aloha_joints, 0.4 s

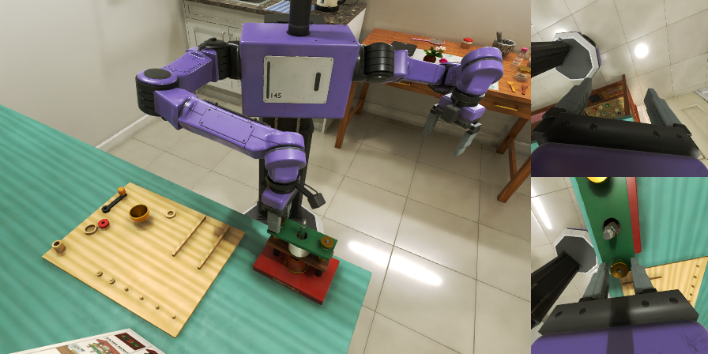R joints 98 24 81 89 -50 -102 -147, 520 -56 973, 0 0 -100, 88 -48 0, 40. L joints 134 113 71 137 -15 -158 37, 290 409 1051, 0 0 -100, 87 50 0, 94. Torso joints 758. Base. Camera 978 -98 1553, -72 1 -69, 0 100 2
[2.332, 1.970, 1.246, 2.390, -0.263, -2.766, 0.652, 1.00, 1.719, 0.427, 1.410, 1.546, -0.881, -1.781, -2.558, 0.42, 0.758, 0.000, 0.000, 0.000]

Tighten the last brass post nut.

[2.334, 1.972, 1.243, 2.390, -0.266, -2.766, 0.651, 1.00, 1.783, 0.413, 1.328, 1.544, -0.849, -1.710, -2.071, 0.04, 0.758, 0.000, 0.000, 0.000]
